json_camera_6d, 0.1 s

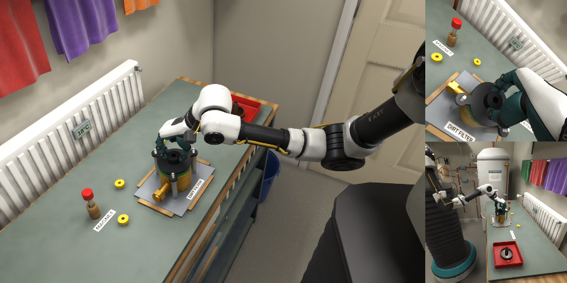R -104 40 881, -4 74 67, -94 -26 24, 28, tips 15 26 124, 23 70 125, 6 69 125, -10 43 56, -22 42 51. Base. Camera 756, 2 -74 -67
{"arm": {"position": [-0.104, 0.040, 0.881], "rotation": [-0.353, 0.619, -0.701, -0.935, -0.262, 0.239], "gripper": 0.028, "thumb": [0.015, 0.026, 0.124], "index": [0.023, 0.070, 0.125], "middle": [0.006, 0.069, 0.125], "ring": [-0.010, 0.043, 0.056], "little": [-0.022, 0.042, 0.051]}, "base": [0.000, 0.000, 0.000]}

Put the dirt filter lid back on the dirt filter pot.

{"arm": {"position": [-0.104, 0.040, 0.882], "rotation": [-0.353, 0.620, -0.701, -0.935, -0.263, 0.238], "gripper": 0.014, "thumb": [0.017, 0.051, 0.115], "index": [0.022, 0.056, 0.122], "middle": [0.006, 0.057, 0.121], "ring": [-0.010, 0.043, 0.056], "little": [-0.021, 0.041, 0.051]}, "base": [0.000, 0.000, 0.000]}
